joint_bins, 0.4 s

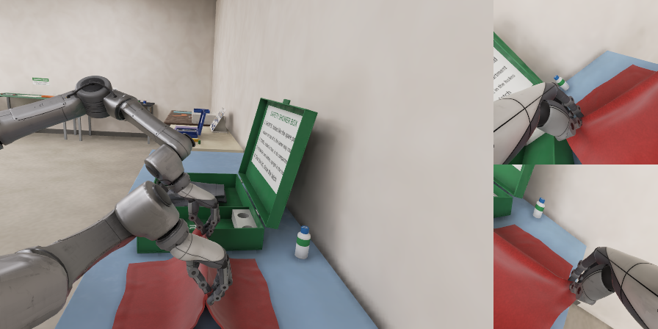R joints 83 59 -84 115 50 -74 91, 700 -172 132, 5 0 -100, 99 -14 5, 0, tips 19 52 130, 26 65 136, 5 63 136, -11 56 132. L joints 109 45 -112 82 -97 41 -117, 736 80 134, 5 -1 -100, -99 13 -5, 0, tips 19 -53 130, 27 -64 136, 6 -60 135, -11 -55 131. Torso joints 622. Base. Camera 584 -687 557, 32 91 -26, 95 -31 8

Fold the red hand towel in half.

143 133 139 129 147 118 117 0 128 128 128 128 128 128 128 128 128 128 128 128 141 137 136 127 142 140 112 0 128 128 128 128 128 128 128 128 128 128 128 128 127 128 128 128
